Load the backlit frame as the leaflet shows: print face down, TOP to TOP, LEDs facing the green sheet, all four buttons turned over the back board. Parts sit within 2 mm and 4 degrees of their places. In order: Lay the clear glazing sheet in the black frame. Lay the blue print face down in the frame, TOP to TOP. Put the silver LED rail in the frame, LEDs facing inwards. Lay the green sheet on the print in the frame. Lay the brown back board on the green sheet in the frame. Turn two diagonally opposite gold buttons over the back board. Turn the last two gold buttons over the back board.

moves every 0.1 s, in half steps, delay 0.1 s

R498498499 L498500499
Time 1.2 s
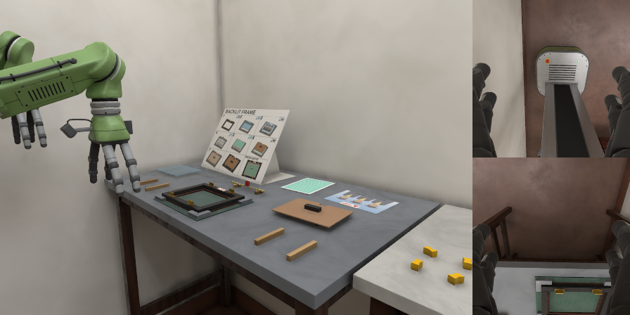C511 R432545414500600500431500572126t518426647i518574647m482574647r482426647e369497372 L353527466500600500569500428126t518574647i518426647m482426647r482574647e288492434

B502499500
B506497501
B513494501
B520490502
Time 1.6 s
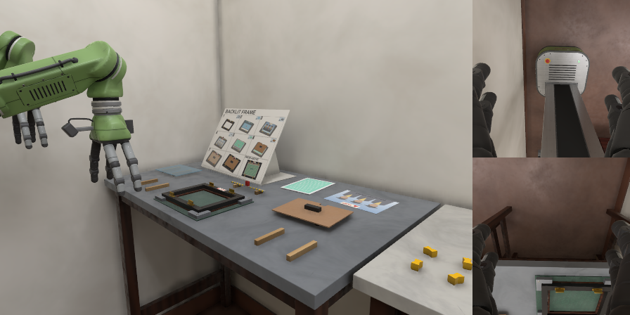C511 R433544415500600500431500572126t518426647i518574647m482574647r482426647e371497373 L354527467501600500569500428126t518574647i518426647m482426647r482574647e291493435

L504500501 B527487503
B532484504
B538481504
B543478504
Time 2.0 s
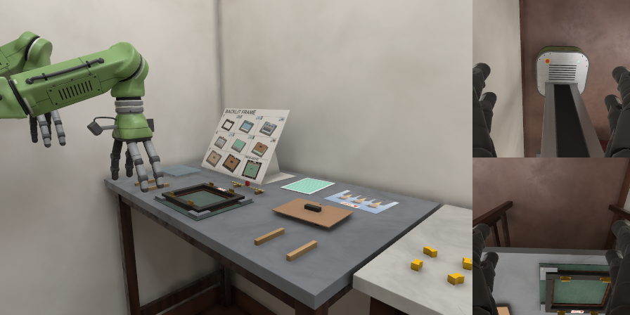C511 R445544420500600500430500572126t518426647i518574647m482574647r482426647e381497377 L366527471501600500570500429126t518574647i518426647m482426647r482574647e300492438

B548476505
B551475506
B555473506
B558471506
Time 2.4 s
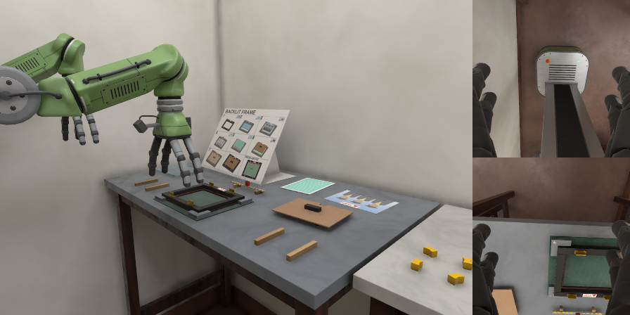C511 R466544429500600500429500570126t518426647i518574647m482574647r482426647e402497384 L386527479500600500571500430126t518574647i518426647m482426647r482574647e320492445

B560470506
B561470507
B562470507
B562470507
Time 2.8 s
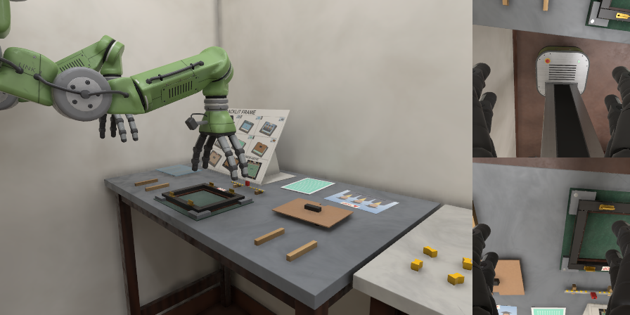C511 R496545442500600500428500569126t518426647i518574647m482574647r482426647e435497397 L415527490500600500573500431126t518574647i518426647m482426647r482574647e351492456

B561470506
B559471506
B556472506
B553473506
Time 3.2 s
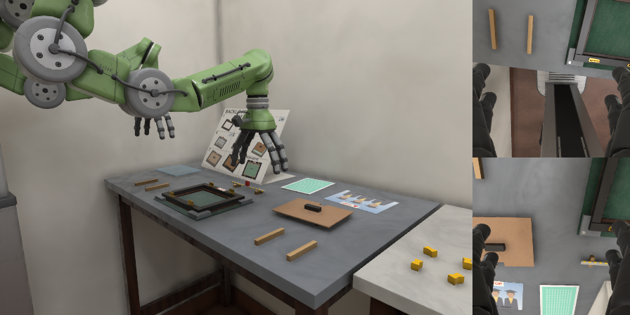C511 R519545453500600500426500568126t518426647i518574647m482574647r482426647e455497406 L436527500500600500574500432126t518574647i518426647m482426647r482574647e371492463

B550475505
B546477505
R496498499 B541480504
B535483504
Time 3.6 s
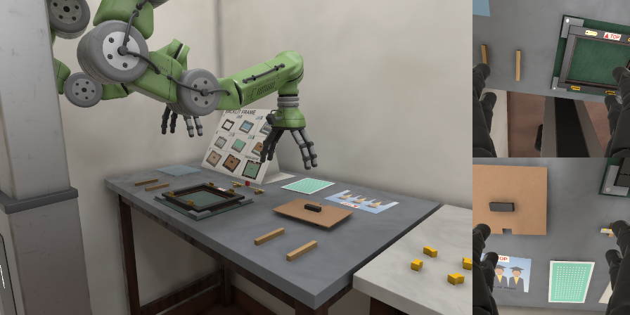C511 R541545464500600500425500567126t518426647i518574647m482574647r482426647e481497417 L459527509500600500575500434126t518574647i518426647m482426647r482574647e396492472

B529486503
B523488503
B517491502
B511495501
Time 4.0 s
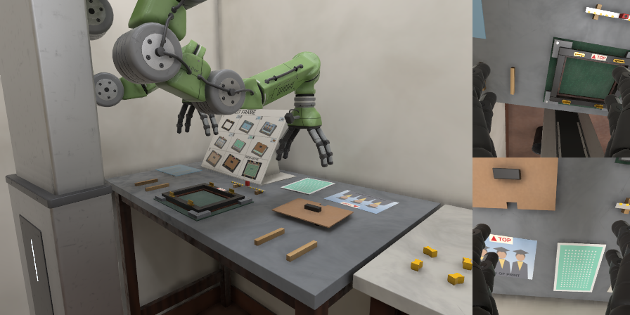C511 R551545469500600500425500566126t518426647i518574647m482574647r482426647e490497421 L468527514500600500575500434126t518574647i518426647m482426647r482574647e404492476

hold
hold
hold
hold
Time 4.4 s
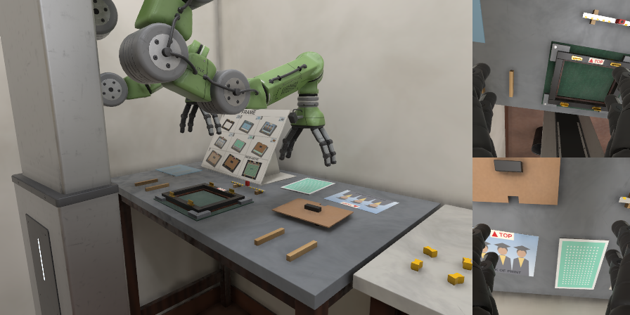C511 R552544470500600500425500566126t518426647i518574647m482574647r482426647e493497422 L469527514500600500575500434126t518574647i518426647m482426647r482574647e407492477

hold
hold
R508504499500510500500t500503500i500497500m500497500r500503500 L496506512500492500500t500497500i500504500m500504500r500496500
R517506498500522500500t500505500i500495500m500495500r500505500 L484514526500480500500t500495500i500505500m500505500r500495500
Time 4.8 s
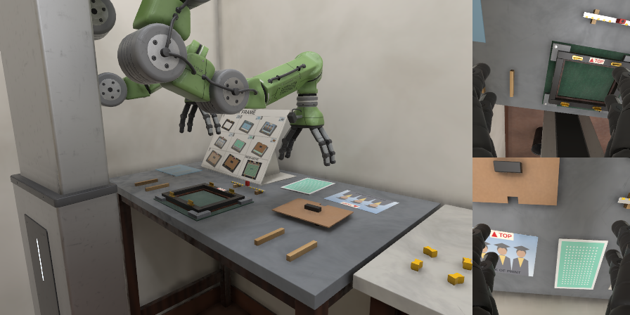C511 R552545470500600500425500566126t518426647i518574647m482574647r482426647e493497422 L469527515500600500576500435126t518574647i518426647m482426647r482574647e408492477

R531510497500540500500 L470528550500462500500t500495500i500505500m500505500r500495500
R544514497500556500500t500504500i500496500m500496500r500504500e517504508 L458540571500446500500t500496500i500504500m500504500r500496500e502530510
R554518497500568500500i500499500m500499500r500501500e518496507 L448550589500434500500t500497500i500504500m500504500r500496500e504526514
R561520498500576500500t500507502i500488503m500488503r500512503e519492508 L446554598502428501500t500497500e506518518
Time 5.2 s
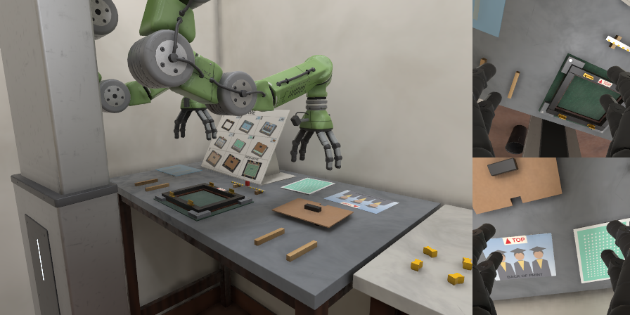C511 R560548469500600500450500587120t518432647i518568647m482568647r482432647e498498425 L463534527500600499592499461119t518568647i518433647m482433647r482567647e408497479

R564520497500578500500t500499500i500499500m500499500r500501500 L445556600502426501500t500494502i500510502m500510502r500489502
R565520496500578500500t500504501i500492501m500492501r500508501 L445556600503426500500t500500499i500500499m500500499r500499500
R565522496498578499500t500513502i500480502m500480502r500520502 L444556601503426500500t500496501i500508501m500508501r500492501
R562522496500578497500t500501500i500499500m500499500r500501500 L444556601502426501500t500502499i500496499m500496499r500505499
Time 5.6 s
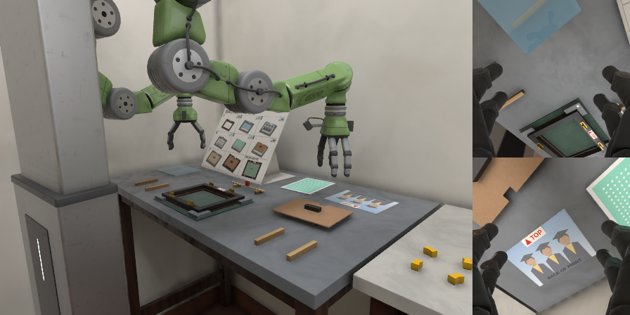C511 R576553469499600500512500599103t518438648i518558649m482558649r482442649e510497429 L450547550500600499598500520110t518564647i518438647m482438647r482561648e411504487

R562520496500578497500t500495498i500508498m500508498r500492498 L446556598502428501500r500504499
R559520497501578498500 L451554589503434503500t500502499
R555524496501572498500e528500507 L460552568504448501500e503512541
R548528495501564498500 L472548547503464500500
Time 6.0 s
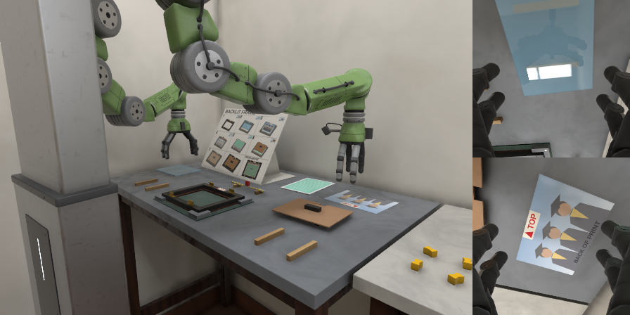C511 R588558469499600500562500578115t518434647i518564647m482564647r482436647e520498432 L440559569500600499579501562114t518565647i518436647m482436647r482564647e412509498

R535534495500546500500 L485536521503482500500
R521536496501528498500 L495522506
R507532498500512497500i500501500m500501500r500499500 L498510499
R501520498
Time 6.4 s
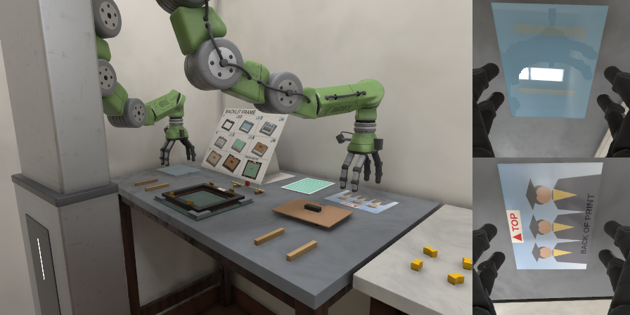C511 R594565468499600500579501562116t518434646i518565647m482565647r482435647e525498434 L438565572500600500573500568114t518565646i518435647m482435647r482565647e412510500

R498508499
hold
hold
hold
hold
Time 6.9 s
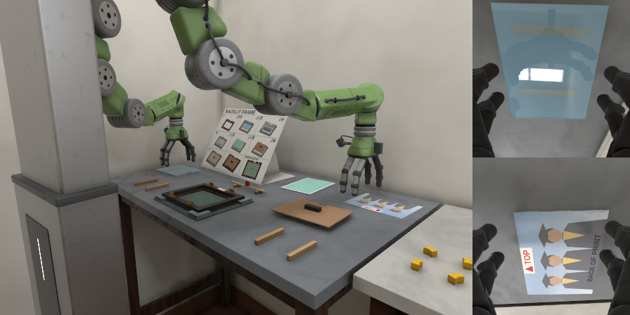C511 R594567468500600500579500562117t518433646i518566647m482566647r482434647e525499434 L438565572500600500574500568114t518565646i518435647m482435647r482565647e412510499

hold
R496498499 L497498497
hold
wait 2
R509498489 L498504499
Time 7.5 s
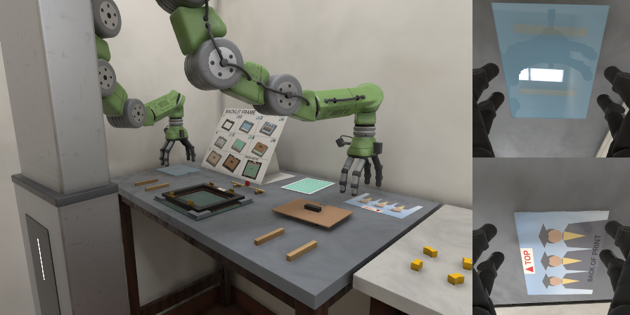C511 R594567468500600500579500562117t518433646i518566647m482566647r482434647e525499434 L438565572500600500574500568114t518565646i518435647m482435647r482565647e412510499

R523500478 L498510496
R540502463 L498516496500498500500
R551508456 L498520496
R544520461 L498522496
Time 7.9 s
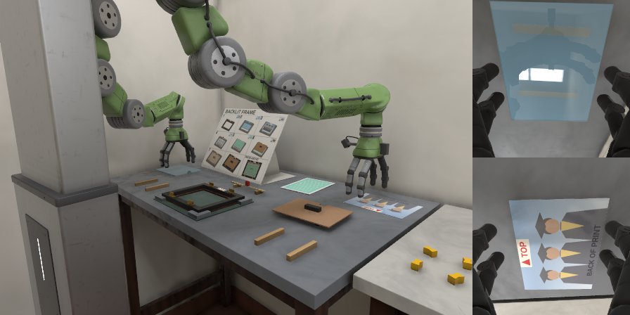C511 R600567463500600500579500562117t518433646i518566647m482566647r482434647e531496432 L438567571500600500573500568114t518565646i518435647m482435647r482565647e412512499

R529530474 L498522496
R511534486 L498518499
R501528496 L498514499
R496520499 L498508499
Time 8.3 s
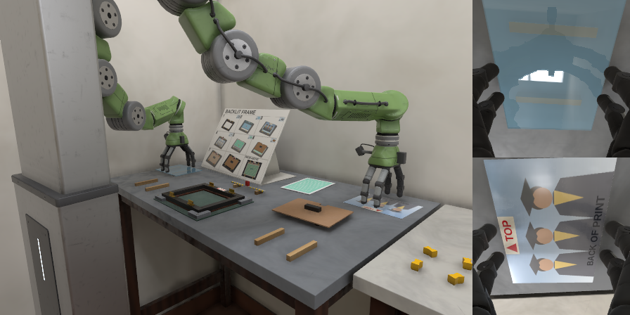C511 R606573459500600500579501562117t518433646i518566647m482566647r482434647e535495432 L438572571500600500573500568114t518565646i518435647m482435647r482565647e411513498

R497508500 L497506497
R497504500
Rt500501500
L498506499
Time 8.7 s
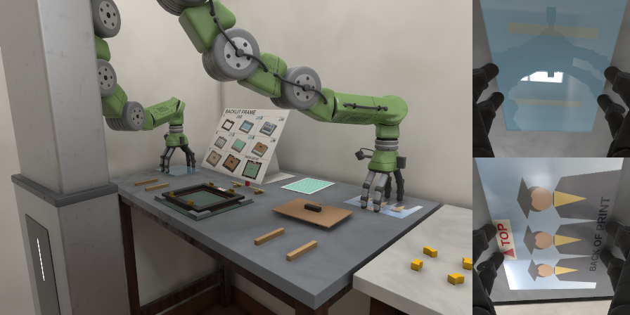C511 R606575459500600500579500562117t518433646i518566647m482566647r482434647e535495432 L438572571500600500573500568114t518565646i518435647m482435647r482565647e411513498

Rt500504501i500498500m500498500r500503500 Lt500496500i500503500m500503500r500497500
Rt500509501i500492500m500492500r500508500 Lt500493500i500508500m500508500r500492500
Rt500512500i500488500m500488500r500512500 Li500511500m500511500r500490500
Rt500506501i500491502m500491502r500509502 Li500506500m500506500r500494500
Rt500517502i500473502m500474502r500527502 Li500501500m500501500r500498500
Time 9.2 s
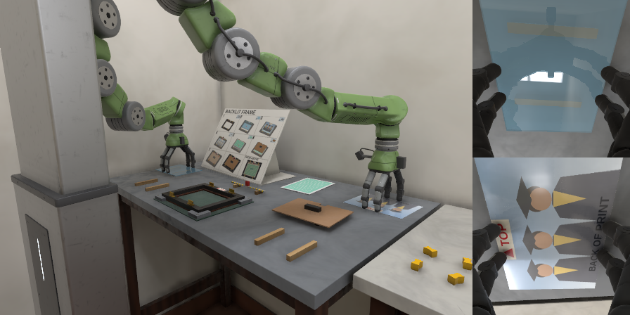C511 R606575459500600500579500562106t518439646i518561646m482561646r482439646e535495432 L438572571500600500573500568106t518561646i518439646m482439646r482561646e411513498

Rt500530500i500455498m500455498r500545498 Lt500491502i500519502m500519502r500481502
Rt500534499i500450496m500450496r500551496 Lt500478502i500537500m500538500r500462500
Lt500467500i500553495m500553495r500447495
Lr500447494
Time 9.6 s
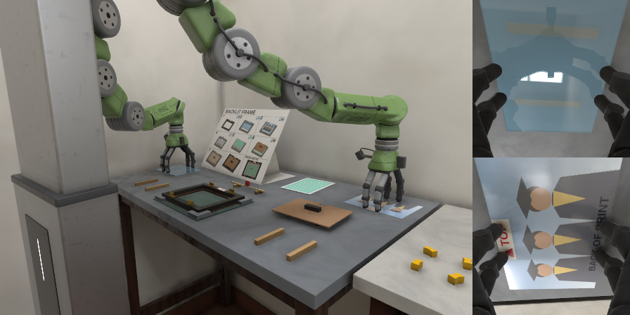C511 R606575459501600500579500562105t518440647i518560647m482560647r482439647e535495432 L438572571500600500573500568105t518560647i518439646m482439646r482561646e411513498

R496502499i500450495m500450495 L498504499
R496496499 L498500499i500552494
R496480499 L498488499
R496462499 L498474499
R497444497 L497458500
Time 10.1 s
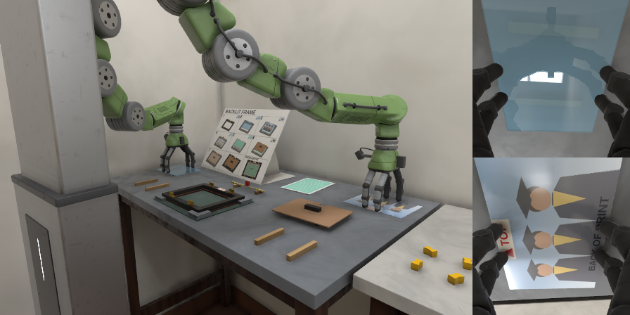C511 R606573459500600500579500562104t518440647i518560647m482560647r482439647e534496431 L438571571500600500573500568105t518560647i518440646m482440646r482562646e411512498

R497440497 L496452499
R497450497 L497458497
R496468499 L498472499
R498482499 L500486500
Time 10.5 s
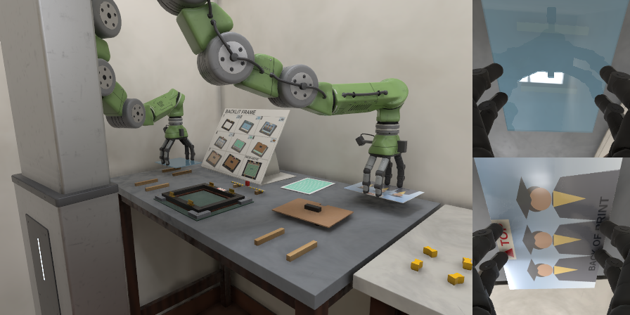C511 R605563459500600500579500562104t518440647i518560647m482560647r482439647e533494431 L437563571500600500573500568105t518560647i518440646m482440646r482562646e412510498

hold
R500498500
hold
hold
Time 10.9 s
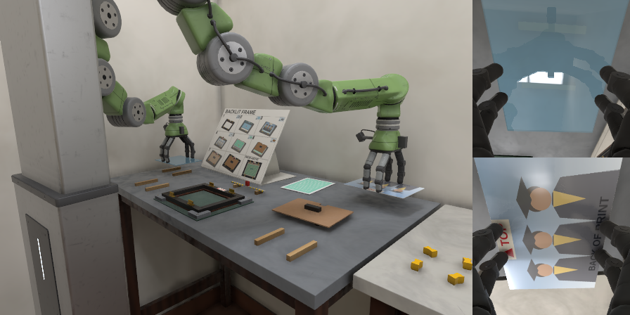C511 R606562459500600500579500562104t518440647i518560647m482560647r482439647e533494431 L438561571500600500573500568105t518560647i518440646m482440646r482562646e412509499

hold
hold
L496500499
hold
